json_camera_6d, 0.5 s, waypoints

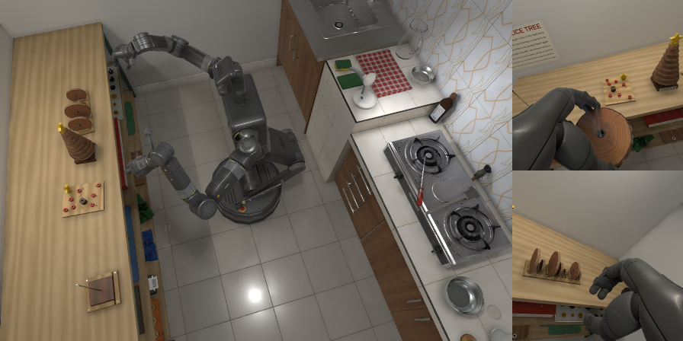R -655 -513 1613, -27 38 89, -95 -26 -17, 28, tips 15 25 124, 24 68 125, 6 68 125, -10 40 66, -22 39 60. L -487 -24 1395, -19 6 98, 90 -38 19, 89, tips 15 5 124, 24 -98 126, 6 -99 126, -10 -43 56, -22 -42 51. Base. Camera 1642, 1 -43 -90
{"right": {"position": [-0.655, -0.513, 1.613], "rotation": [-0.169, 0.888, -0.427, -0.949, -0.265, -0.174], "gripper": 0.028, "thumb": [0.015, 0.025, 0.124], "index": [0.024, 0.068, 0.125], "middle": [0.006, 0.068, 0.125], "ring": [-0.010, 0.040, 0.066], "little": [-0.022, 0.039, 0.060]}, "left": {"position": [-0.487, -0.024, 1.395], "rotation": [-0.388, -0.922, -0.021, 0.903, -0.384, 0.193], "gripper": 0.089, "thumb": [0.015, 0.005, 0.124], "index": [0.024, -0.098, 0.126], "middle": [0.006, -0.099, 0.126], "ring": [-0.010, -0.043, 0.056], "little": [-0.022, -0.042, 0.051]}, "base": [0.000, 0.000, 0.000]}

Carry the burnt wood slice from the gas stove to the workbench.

{"right": {"position": [-0.662, -0.511, 1.616], "rotation": [-0.169, 0.889, -0.425, -0.950, -0.262, -0.169], "gripper": 0.028, "thumb": [0.015, 0.025, 0.124], "index": [0.024, 0.068, 0.125], "middle": [0.006, 0.069, 0.125], "ring": [-0.010, 0.040, 0.067], "little": [-0.021, 0.039, 0.060]}, "left": {"position": [-0.494, -0.022, 1.397], "rotation": [-0.390, -0.921, -0.020, 0.903, -0.386, 0.188], "gripper": 0.074, "thumb": [0.017, -0.010, 0.126], "index": [0.023, -0.088, 0.126], "middle": [0.005, -0.094, 0.126], "ring": [-0.010, -0.043, 0.055], "little": [-0.021, -0.041, 0.052]}, "base": [0.111, -0.013, 0.000]}
